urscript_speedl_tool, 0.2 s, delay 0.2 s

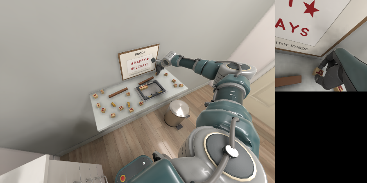R 170 508 639, -8 100 0, -4 0 100, 6, tips 15 31 124, 16 60 125, 6 44 72, -10 40 64, -21 39 58. Camera 1385, 0 77 64, 100 0 0

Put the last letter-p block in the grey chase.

speedl(in_tool([-0.004, -0.053, 0.000, 0.11, 0.00, -1.22]), a=5)
rq_move(255)
set_thumb([0.000, 0.000, 0.000])
set_index([0.000, 0.000, 0.000])
set_middle([0.000, 0.000, -0.009])
set_ring([0.000, 0.000, -0.009])
set_little([0.000, 0.003, -0.006])
